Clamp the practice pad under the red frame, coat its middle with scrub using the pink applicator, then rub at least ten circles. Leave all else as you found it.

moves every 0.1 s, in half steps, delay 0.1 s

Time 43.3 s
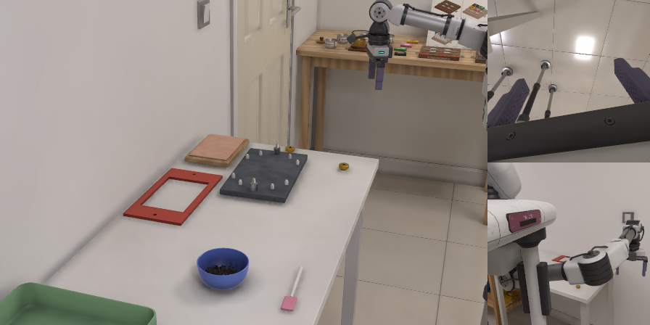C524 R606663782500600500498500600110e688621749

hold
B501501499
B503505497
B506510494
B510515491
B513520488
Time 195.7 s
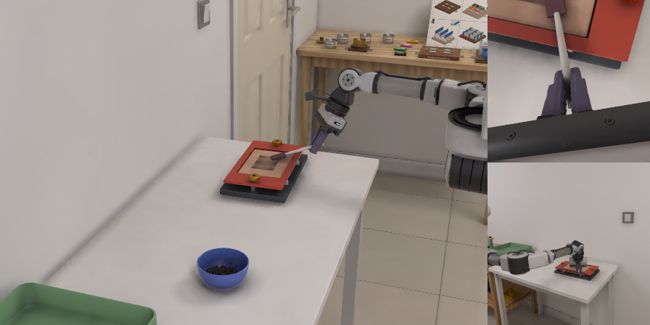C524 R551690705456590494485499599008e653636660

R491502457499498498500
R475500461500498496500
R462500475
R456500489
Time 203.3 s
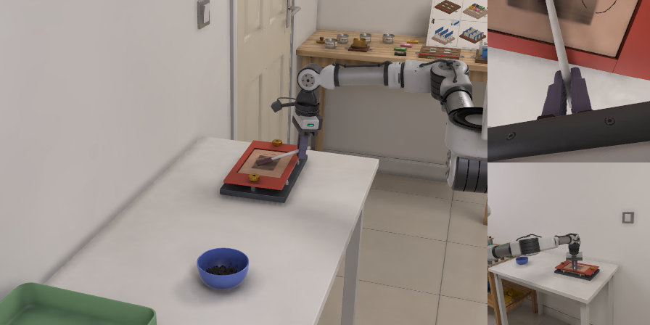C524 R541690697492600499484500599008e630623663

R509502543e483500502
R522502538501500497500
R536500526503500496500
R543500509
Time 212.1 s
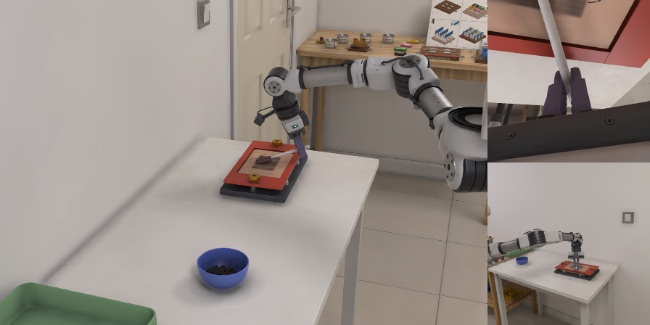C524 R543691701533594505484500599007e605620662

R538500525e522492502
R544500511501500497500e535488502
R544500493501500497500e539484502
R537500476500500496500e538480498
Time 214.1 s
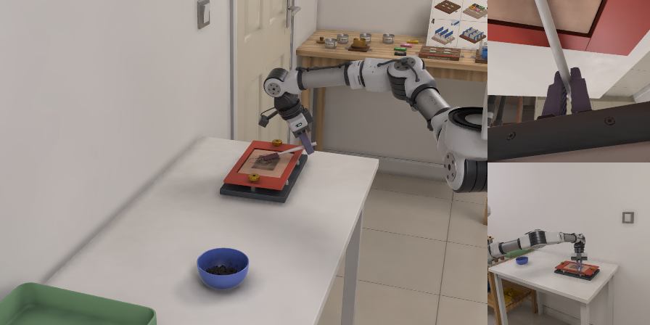C524 R550691707543590507484500599008e604620662

R526500464501500497500
R511500456500500496500
R491500457
R476500463498500496500
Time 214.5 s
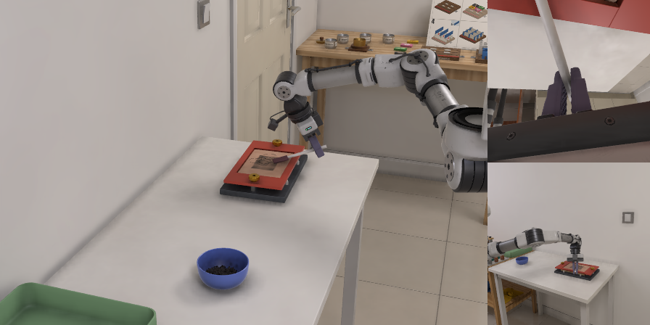C524 R556690700544589508484499599008e611616661

R464500474
R456500489501500497500
R457500509501500497500
R463500524501500497500e449514493
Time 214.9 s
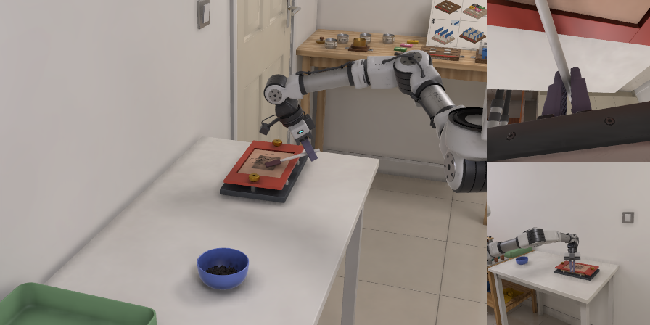C524 R549690695546588507484500599008e605617661

R476500535501500497500e460512492
R490500541e469514496
R509500543501500497500e487510498
R525500539
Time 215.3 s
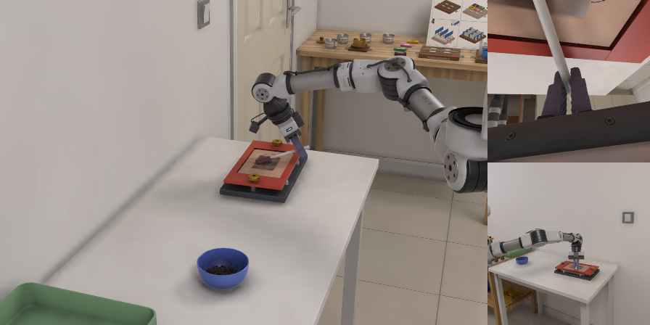C524 R544690701548587507484500599008e596621660

R538500525503500496500
R544500511
R544498493501500497500
R538498478500500496500
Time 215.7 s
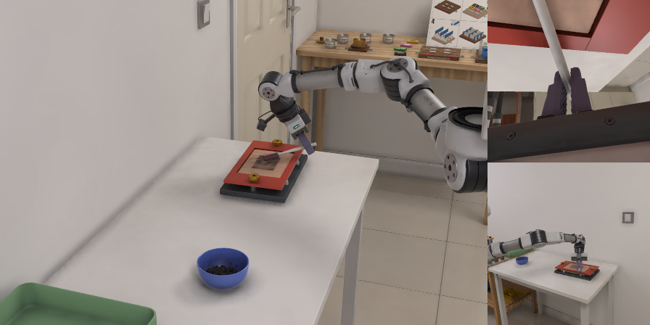C524 R551691707550586508484499599008e600620661

R524500465
R511500456500500496500e517482498
R493500456e500486496
R476500463e482496496
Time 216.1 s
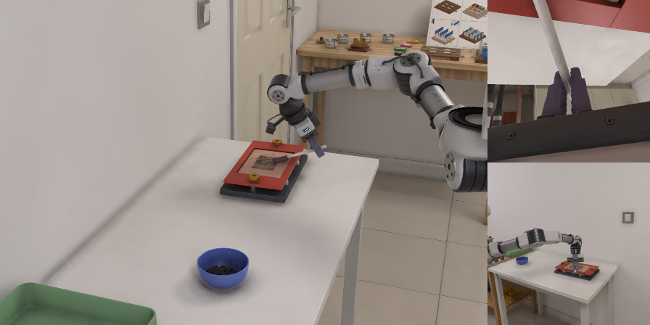C524 R556690700552585509484499599008e607617661

R462502475498500496500e468508494
R456500489500500496500e453512493
R459500508e449516493
R465500523501500497500
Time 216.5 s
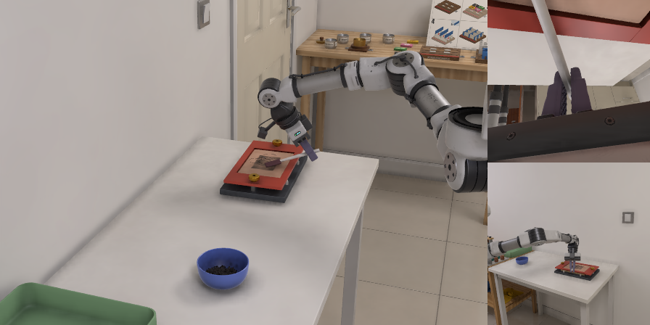C524 R550690695554584508484500599008e600618660

R476500535501500497500
R490500541
R510500545501500497500
R525500539
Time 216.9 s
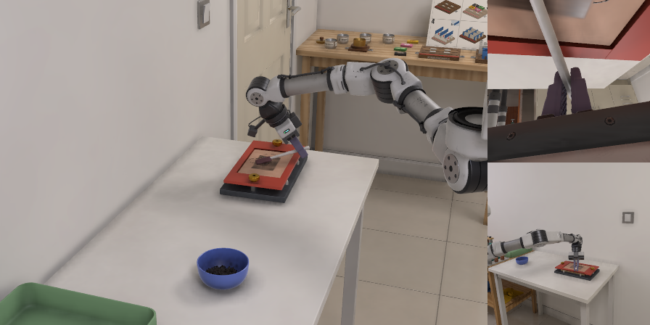C524 R544690701555583509484500599008e592622659

R538500525503500496500
R544500511
R544500493501500497500e540478506
R537500476500500496500e538474503
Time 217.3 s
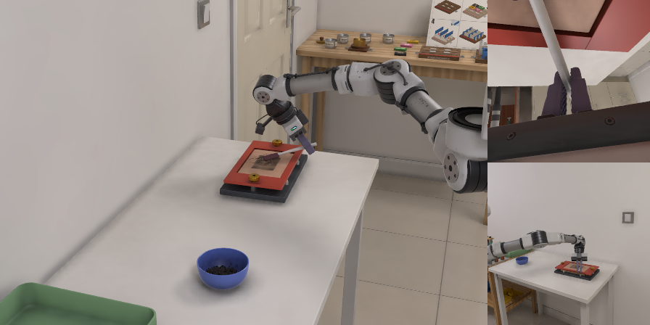C524 R551690707557582510484499599008e596622660

R524498465
R509500457
R491500457499500498500
R478500462500500496500
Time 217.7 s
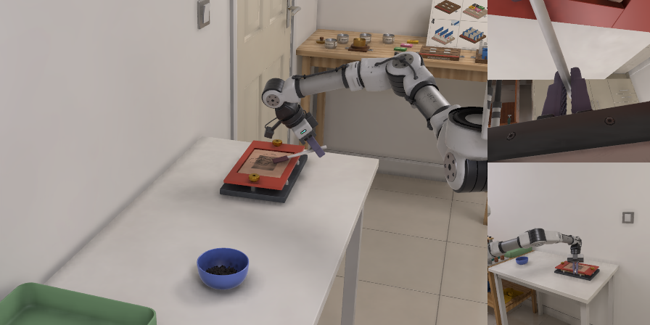C524 R557690700558581510484499599008e602618661

R464500474
R456500489
R457500509501500497500e449514489
R463500524501500497500e448516487
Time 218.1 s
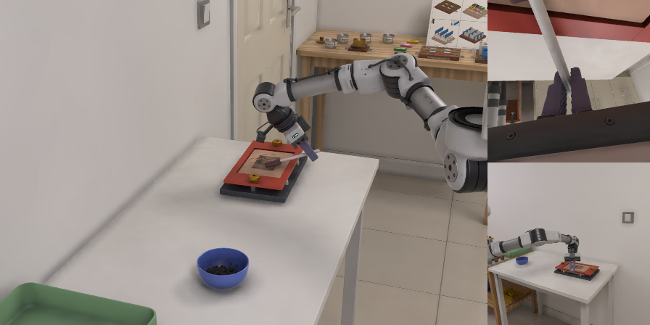C524 R550690695560579510484500599008e597619660

R476500535501500497500
R493500542501500497500
R512500544501500497500
R524500537501500497500
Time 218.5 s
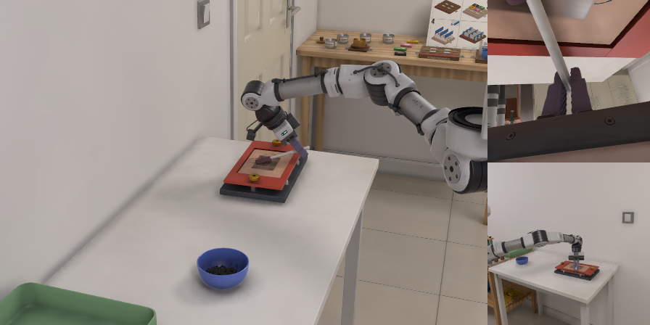C524 R545690701562578510484500599008e588623657

R536500526501500497500
R542500512501500497500
R544498493501500497500e543476509
R537498476501500497500e540472506
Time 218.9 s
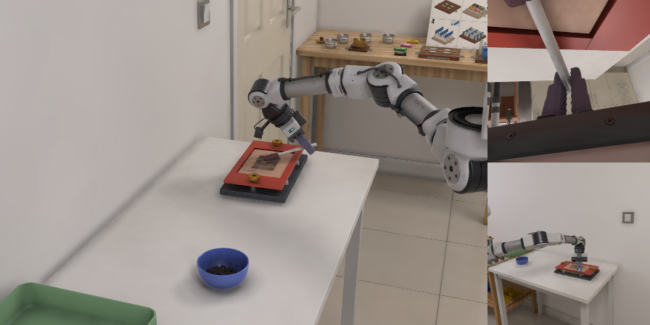C524 R552690707563577510484500599008e592623659

R526500464500500496500
R511500456500500496500
R491500457500500496500
R479498464501500493500
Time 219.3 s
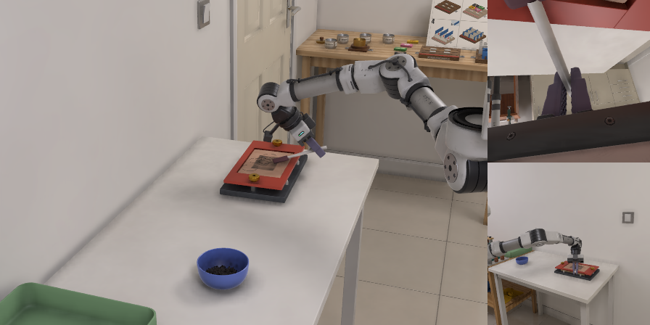C524 R557690700565575511484500599008e599619660

R482500478
hold
hold
hold
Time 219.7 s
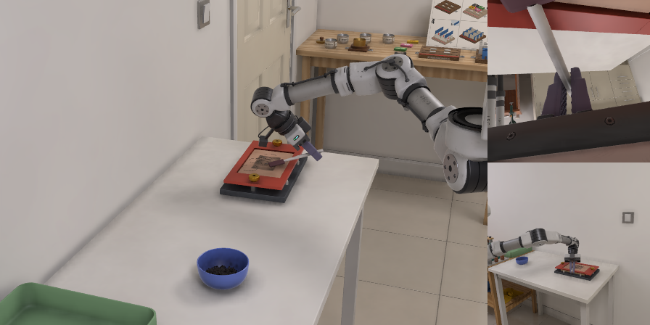C524 R554690695567573511484500599008e596619659

R499474498
R500448496e505468493
R498434483500496500500e510454488
R496442463500490500500e514452488
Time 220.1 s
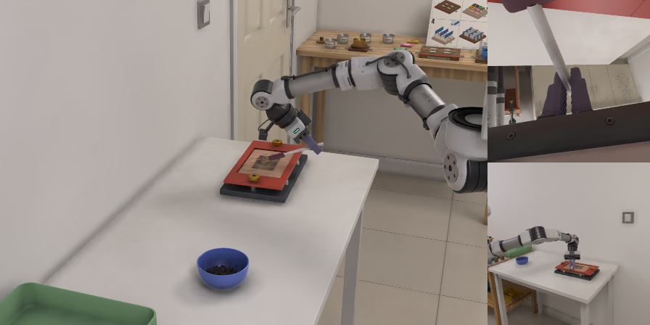C524 R554683695567573511484500599008e596616658

R489466431498482501500e519456488
R484490406498474501500e517462489
R482504389498470501500e508470489
R481506388499470503500e501474488
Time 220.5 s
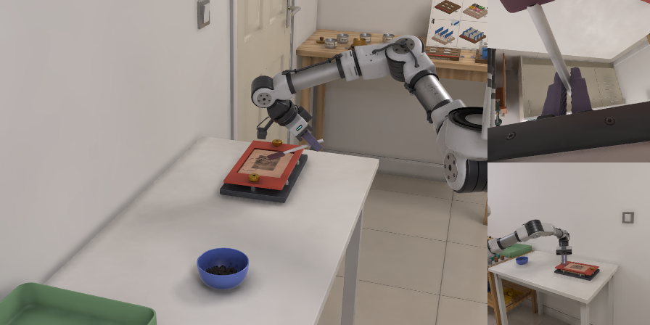C524 R552677679564574521469500595008e599607656

R481508392499472503500e492480489
R484508402498474501500e485486490
R487506423498480501500e484492491
R490504447498486501500e487494493
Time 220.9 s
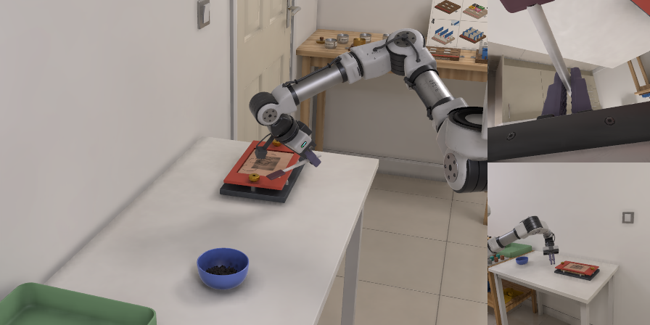C524 R549678657558575533450500587008e598602654

R495502473
R499500489500498500500
hold
hold
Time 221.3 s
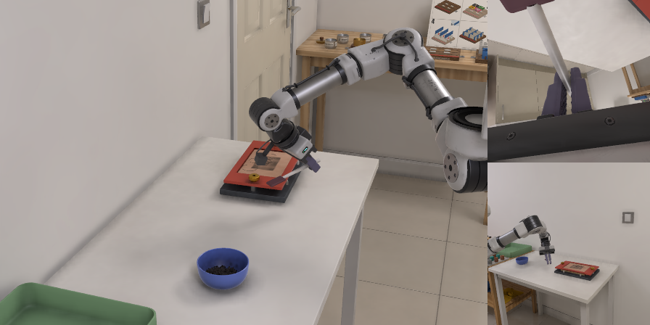C524 R548679652556575536447500585008e596601653

R501502522498506501500
R502506546498514501500
R504510572499522503500
R506510588499528503500e509522513
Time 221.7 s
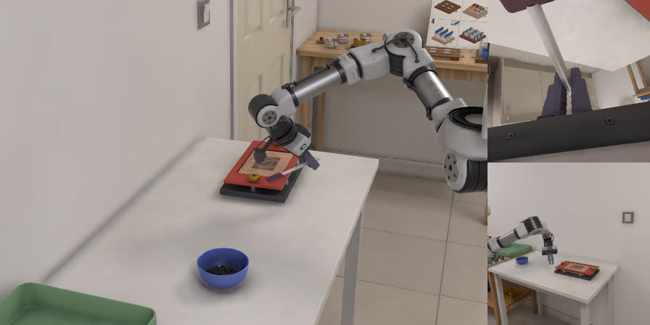C524 R548679658558575531452500588008e597603654

R506510601499532503500e504526512
R505512604499534503500e498532513
R504516593499530503500e490536512
R504518575502526504500
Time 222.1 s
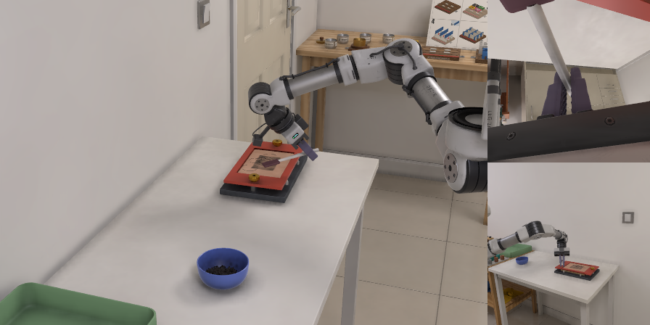C524 R549682679562577516475501597008e598609656

R501528549502516504500
R501538527500506504500
R499544512499500507500
R500544504500500509500
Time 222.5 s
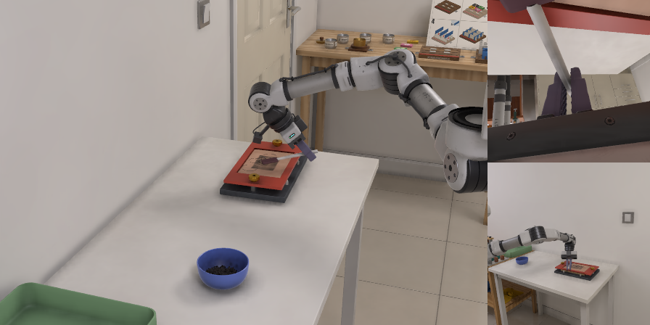C524 R549688688561578510484500599008e597616658

R500538500498500510500
R498530501498500513515e514506506
R497516499
hold
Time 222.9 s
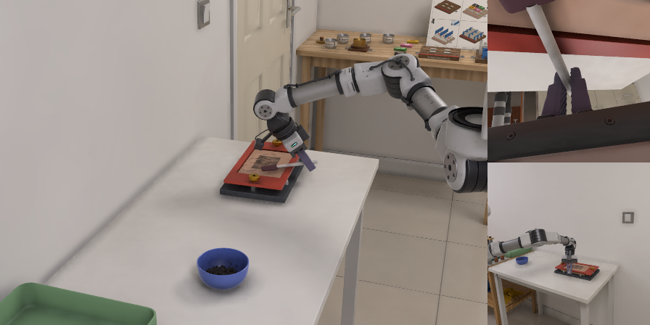C524 R549696689555583509484500599008e599619660

hold
hold
hold
R500500500499500503500
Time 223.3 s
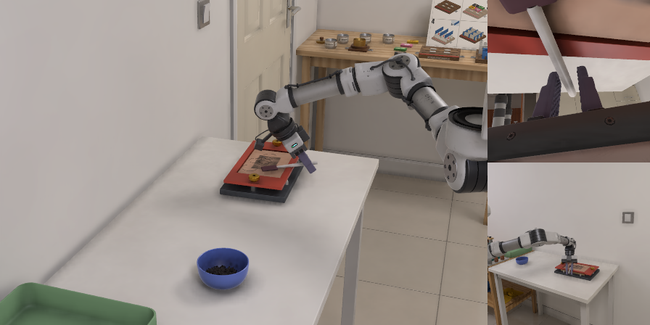C524 R549696688555583509484500599023e600619660

R498504501498500522500
R494506501494500544500
R491506500489500569500
R486506499486500584500e666518510
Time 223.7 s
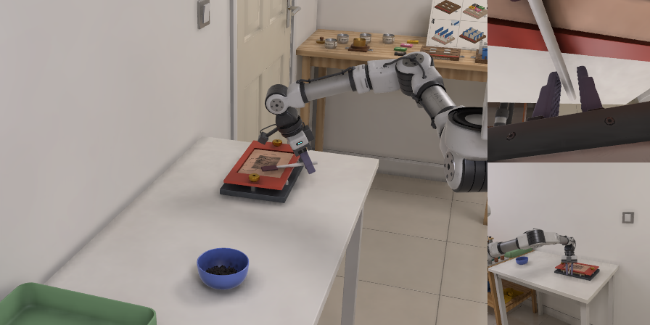C524 R548697688536593506484499599023e608618662

R483504498484500594500e676544500
R482500496483498597500e680584486
R483496498484498599500e668622472
R483490498484500599500e646656455
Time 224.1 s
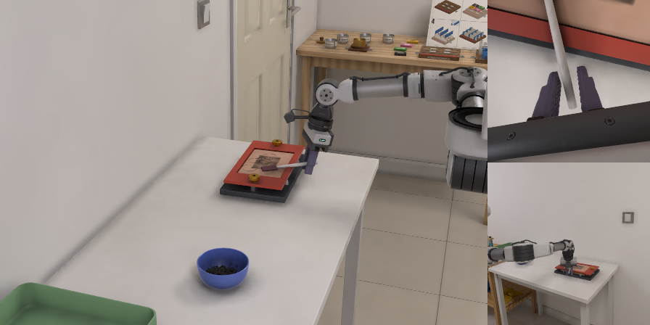C524 R545697688470595495484500599023e643627662

R487488498483500597500e615684439
R490484498485500592500e577694428
R493484499489500574500e536662431
R496494500491500552477e509624445
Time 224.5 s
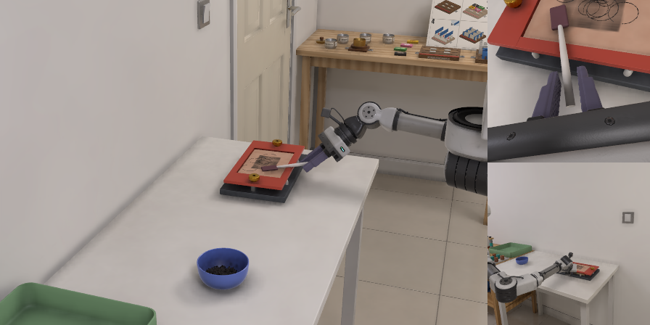C524 R542693687418556487484500599023e667661651

R497496499494500528500
R500500500498500510500
hold
hold
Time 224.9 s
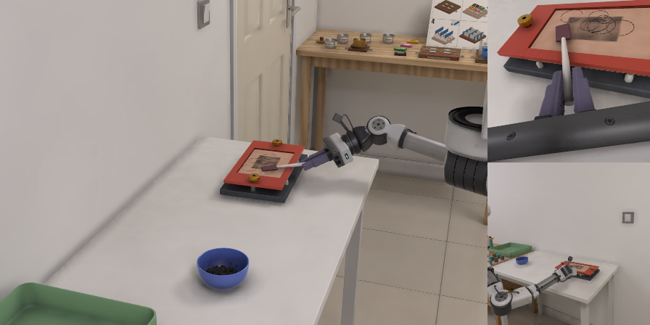C524 R542693687409540486484500599009e668678643

hold
R500498500
R498484501500500496500
R499468503502500490500
R500460513503500485500
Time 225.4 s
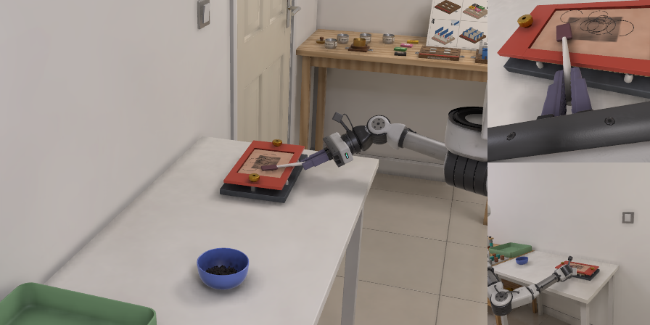C524 R542691687410541486484500599008e668677644

R500462525503500480500e490424537
R500468530502500478500
R500474525503500480500
R501484515
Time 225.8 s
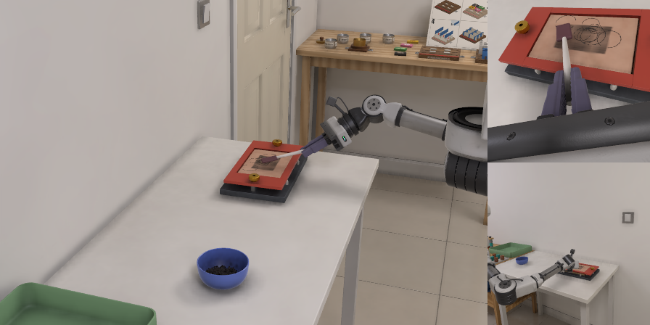C524 R542684692416553486484500599008e666663651

hold
hold
hold
R501514497
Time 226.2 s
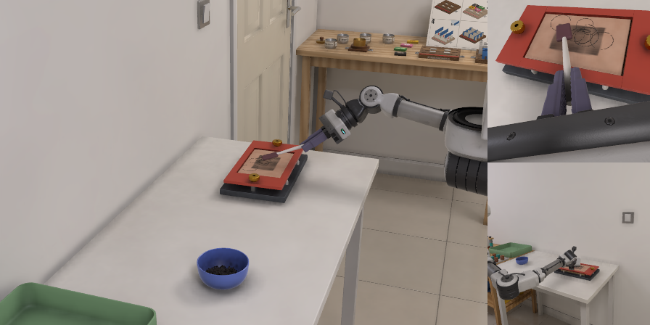C524 R542682694419557487484500599008e665659652

R500526496
R501530497500502500500
R498526501
R486516512501500497500
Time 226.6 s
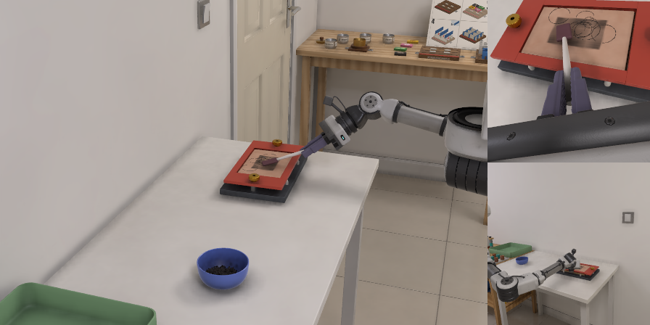C524 R542687693419557488485500599008e665662652

R475506525500500496500e468484521
R477504537501500493500
R489502544502502492500
R509502543
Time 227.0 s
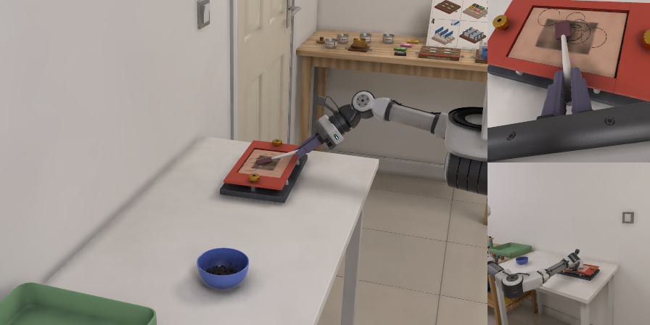C524 R538688699420559487484500599008e660660655

R524500537502502495500
R538500525502500495500
R544500511502500495500e523486492
R543502491502500495500
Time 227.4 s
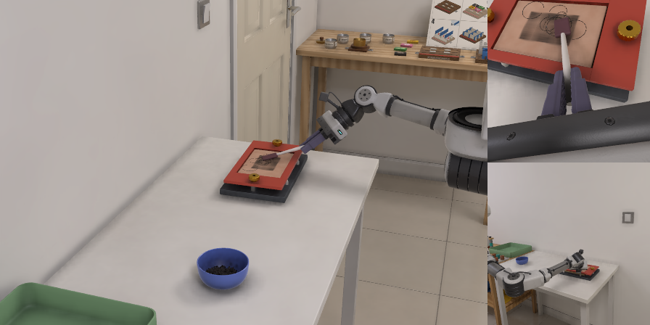C524 R543688705422562488485500599008e658659656

R537502476501500493500
R526502464
R511502456499500494500
R490502455499498494500e512484496
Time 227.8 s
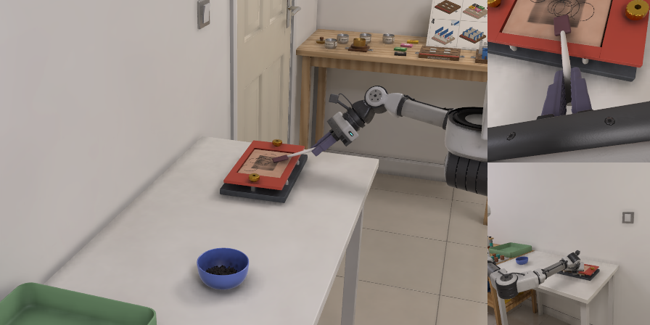C524 R550688700424565489485499599008e666658652

R475502461502498495500e495478507
R462500475502498495500
R456500489500500496500
R456500512500500496500
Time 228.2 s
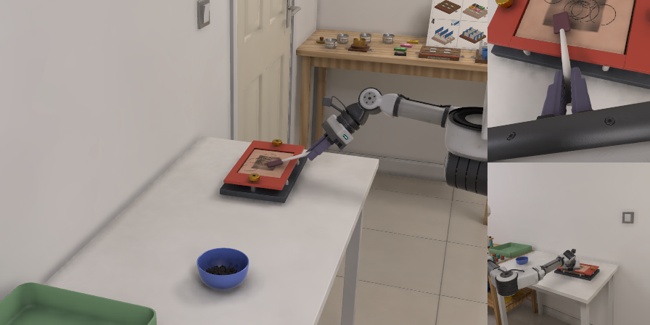C524 R545689693427567489485499599008e666654653

R462500527500500496500
R477500537502500495500
R493500542502500495500e468484517
R511500542502502495500
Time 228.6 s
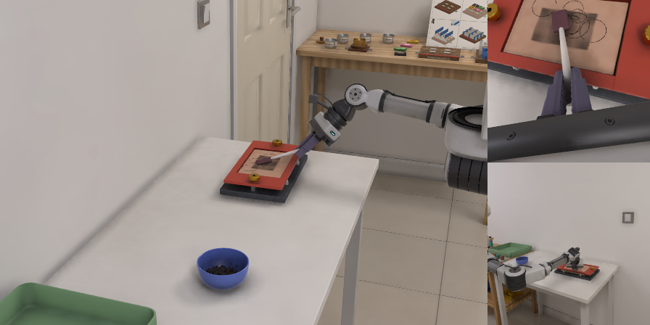C524 R538689699429570489484500599008e657653657

R525502539502502495500
R538502525502502495500
R544502511502502495500
R543500491502500495500e533492485
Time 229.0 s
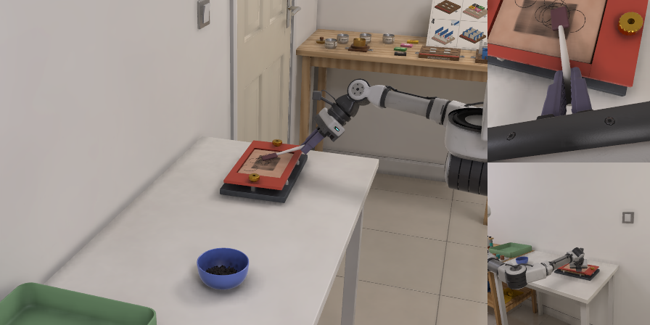C524 R544689705432572490485500599008e656651658

R537500476502498495500e536490483
R524502465499500494500e531486486
R509502457499500494500e522486491
R490502455499498494500e506482499
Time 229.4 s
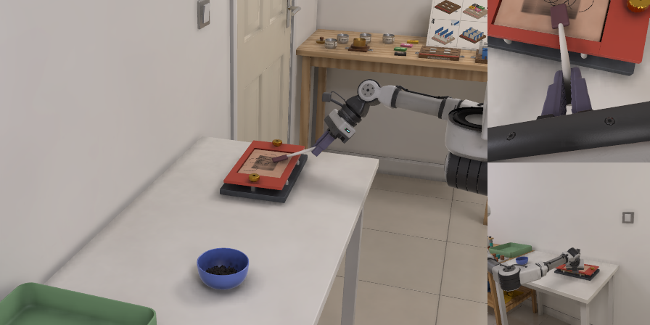C524 R550689700434575491486499599008e663649655

R475502461499498494500
R462500475500498496500
R457500491502500495500
R457500509
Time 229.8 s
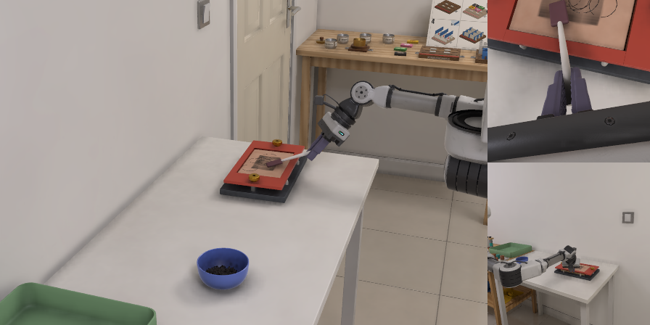C524 R545689693437577490485500599008e662646656

R463500524500500496500
R477500537500500496500e460490514
R491500543503500496500e472490510
R512502544503500496500e483494507
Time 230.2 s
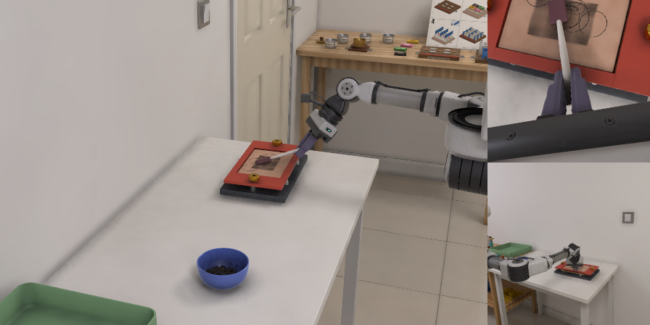C524 R538689699440579490485500599008e653645660

R526504536502500495500e495496503
R539500527502502495500
R546500510502502495500
R543500491502500495500
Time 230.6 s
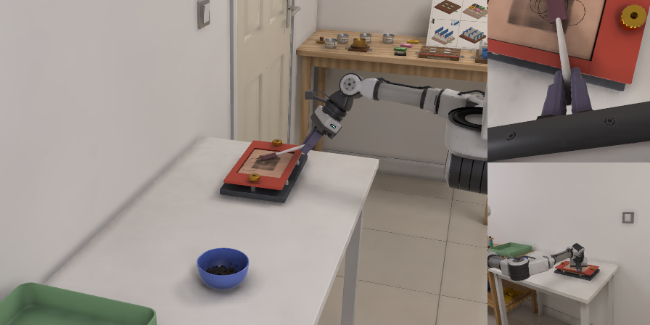C524 R544689705442581491485500599008e652643660

R537500476501500493500
R523502463e530486489
R511502456499500494500e522484491
R491500457499498494500e504486498
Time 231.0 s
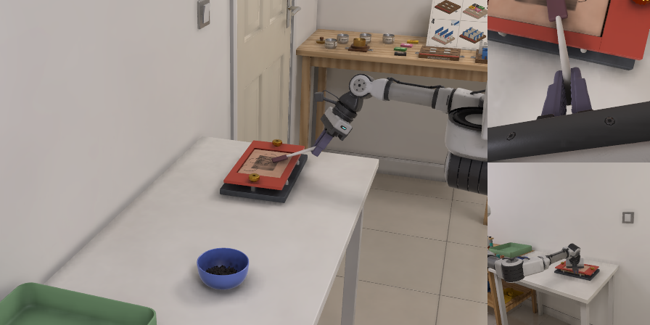C524 R551690700445583492485499599008e659642657

R476500463500498496500e489486506
R462502475500500496500e476486510
R456500489502500495500e459482517
R457502509502500495500e451490519
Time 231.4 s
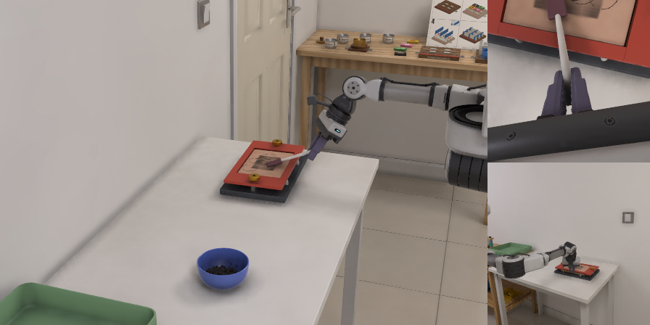C524 R545690693448585492485500599008e658639658

R464498526500500496500e453492518
R477500537500500496500
R491500543503500496500
R511504542503500496500
